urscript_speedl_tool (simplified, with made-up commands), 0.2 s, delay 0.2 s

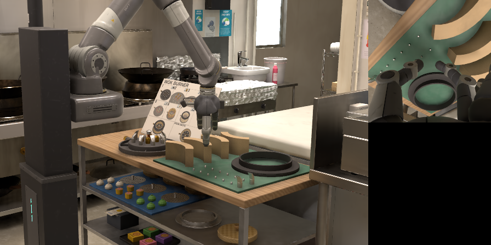R 90 503 2051, 0 100 5, 7 -5 100, 25, tips 0 -26 176, 30 125 157, 0 23 178, -30 123 159. Camera 632, 0 21 98, 100 -1 0

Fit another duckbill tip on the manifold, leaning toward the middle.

speedl(in_tool([-0.183, -0.215, -0.002, 0.00, 0.04, -0.41]), a=5)
rq_move(212)
set_thumb([0.000, 0.000, 0.000])
set_index([0.000, 0.000, 0.000])
set_middle([0.000, 0.000, 0.000])
set_ring([0.000, 0.000, 0.000])
